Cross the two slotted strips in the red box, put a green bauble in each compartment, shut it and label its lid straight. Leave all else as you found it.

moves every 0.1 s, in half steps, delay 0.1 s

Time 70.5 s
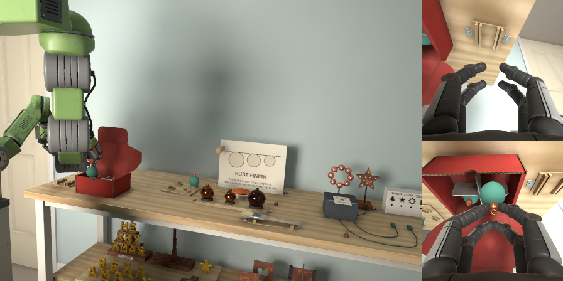C509 R370587589514587548404501528011t519489647i518516646m482506646r482495646e388560492 L324579604506587549401500512021t518519647i518481646m482481647r482519647e309568510

R500554496
R500542498
R500532498
R500526498
R500518496
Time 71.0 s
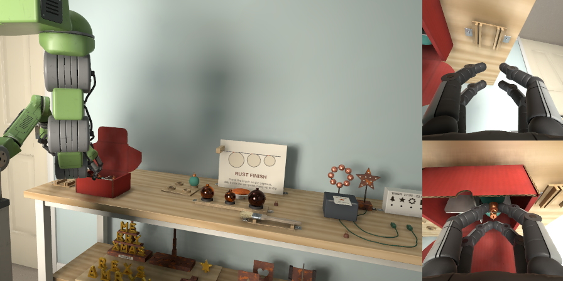C509 R370599589514587548404501528011t519489647i518516646m482506646r482495646e389564489 L324579604506587549401500512021t518519647i518481646m482481647r482519647e309568510

R502506498
hold
hold
hold
hold
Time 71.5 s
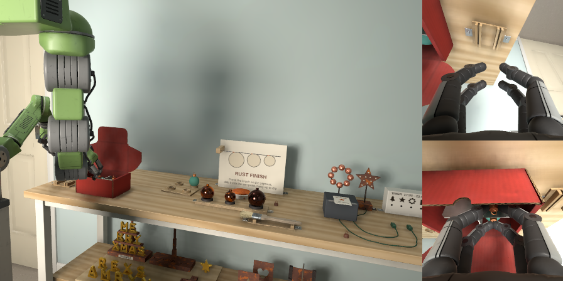C509 R370602588514587548404501528011t519489647i518516646m482506646r482495646e390564489 L324579604506587549401500512021t518519647i518481646m482481647r482519647e309568510

hold
hold
Rt500505498i500493498m500493497r500507497
Rt500501500i500499500m500499500r500501500
Rt500499500i500501500m500501500r500499500
Rt500498500i500501500m500502500r500498500
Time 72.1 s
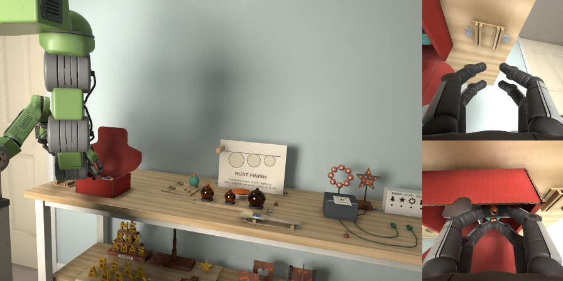C509 R370602589514587548404501528013t519488647i518517647m482507647r482494647e390564489 L324579604506587549401500512021t518519647i518481646m482481647r482519647e309568510

Rt500498499i500502499m500502499r500498499
Rt500497500i500503500m500503500r500498500
Rt500493500i500507500m500511500r500489500
Rt500495500i500505500r500489500
Ri500502500
Ri500498500
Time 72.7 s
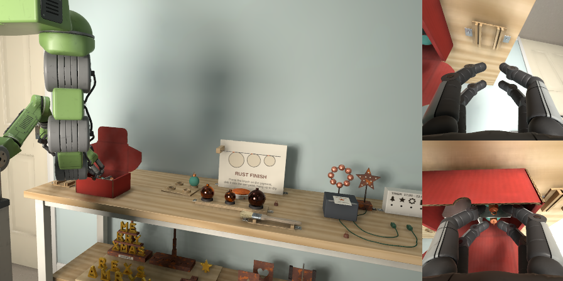C509 R370602589514587548404501528027t519481647i518523647m482517647r482484647e390564489 L324579604506587549401500512021t518519647i518481646m482481647r482519647e309568510

Ri500496500r500498500
Ri500497500
hold
hold
R500486496
R499464492
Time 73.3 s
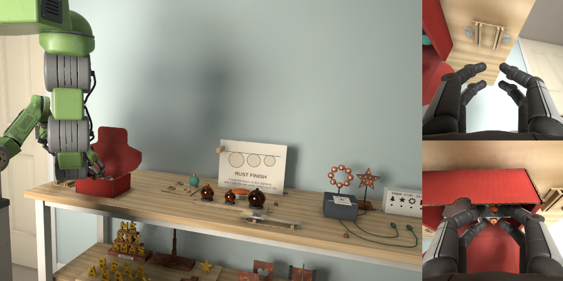C509 R370602588514587548404501528023t519481646i518520647m482519647r482481647e390564489 L324579604506587549401500512021t518519647i518481646m482481647r482519647e309568510

R499436488
R499412486
R524414484
R564438484500504500500
R604468483500506500500
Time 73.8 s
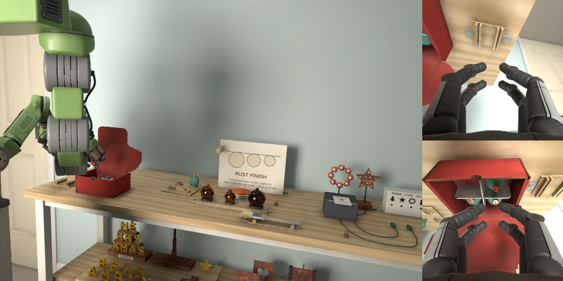C509 R373584586514586548404500528023t519481646i518520647m482519647r482481647e389561490 L324579604506587549401500512021t518519647i518481646m482481647r482519647e309568510

R626486485500506500500
R634496486500506500500
R634498488500508500500
R634498488500508498500
R632500488498506498500
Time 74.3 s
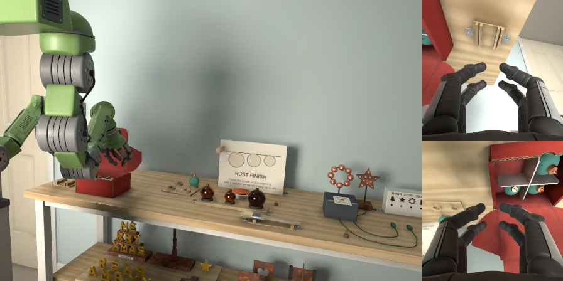C509 R405582583516587547406499533023t519480646i518520647m482519647r482481647e398562484 L325579604506587549401500512021t518519647i518481646m482481647r482519647e309568510

R631500498498506498500
R629498516500508500500
R612498546500510498500
R587500582500508498500e537468582 Le500502502
R575500603500508498500
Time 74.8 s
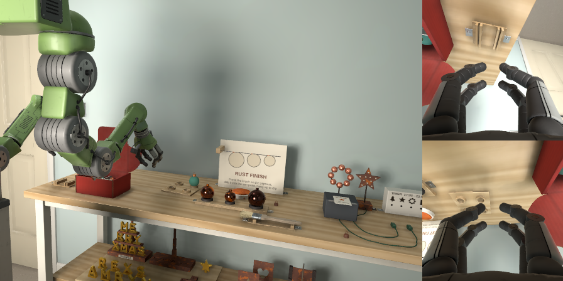C509 R437582588519587545408500539023t519480646i518520647m482519647r482481647e406561490 L324579604506587550401500512021t518519647i518481646m482481647r482519647e309568510

R579500602502508498500
R593502583502508498500
R609506560502508500500
R617506541502506500500
R616506528502506498500
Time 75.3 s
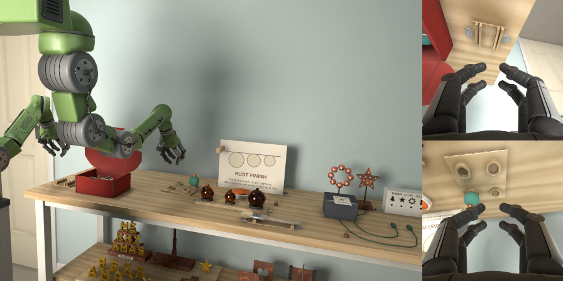C509 R461584610522587544411500545023t519480646i518520647m482519647r482481647e418550512 L324579604506587549401500512021t518519647i518481646m482481647r482519647e309568510

R597506521502504498500
R571504514502504498500
R541502510
hold
hold
